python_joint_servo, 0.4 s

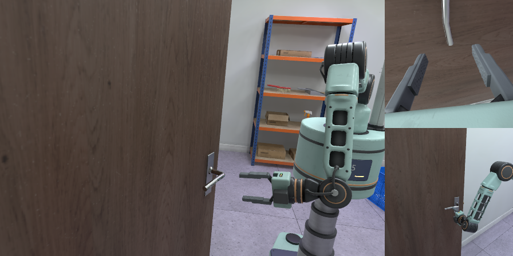R joints 29 69 10 85 -97 85 57, 517 -437 1039, -27 -94 -19, -5 21 -98, 65. Torso joints 324. Camera 1245 -501 1416, -95 -12 -28, -14 99 6
arm.servo_j([0.502, 1.206, 0.178, 1.490, -1.695, 1.479, 0.995])
arm.gripper.move(0.065)
torso.move(0.324)

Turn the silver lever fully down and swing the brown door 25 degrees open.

finish()
